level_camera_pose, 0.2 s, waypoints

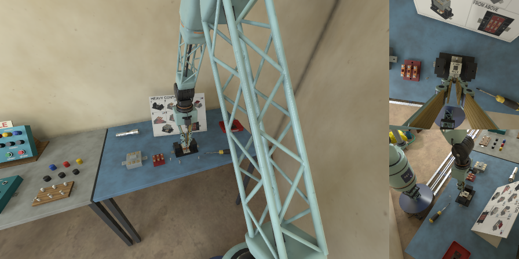R -53 618 667, 0 100 0, 95 0 32, 12. Base. Head -20 38. Camera 725, 0 61 79, 100 0 0
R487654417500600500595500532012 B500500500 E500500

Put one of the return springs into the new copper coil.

R487656417500600500595500532000
